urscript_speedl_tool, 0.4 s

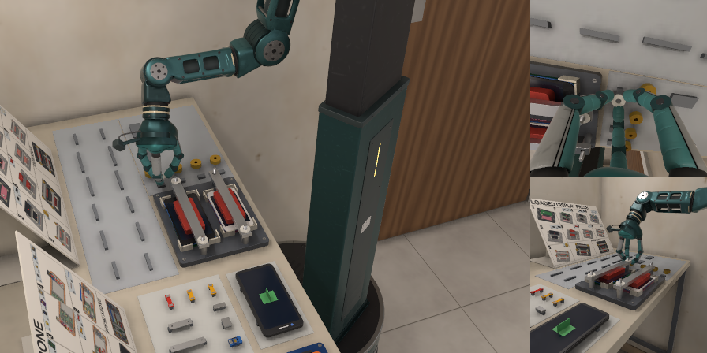R -215 993 1213, 0 100 0, -3 0 100, 18, tips 0 -17 152, 15 8 153, -16 9 152. Base. Camera 1030, 2 63 77, 100 -3 0

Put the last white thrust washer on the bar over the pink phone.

speedl(in_tool([-0.145, -0.005, -0.105, 0.00, 0.00, 0.00]), a=5)
rq_move(249)
set_thumb([0.000, 0.000, 0.000])
set_index([0.000, 0.000, 0.000])
set_middle([0.000, 0.000, 0.000])
set_base([0.000, 0.000, 0.000])
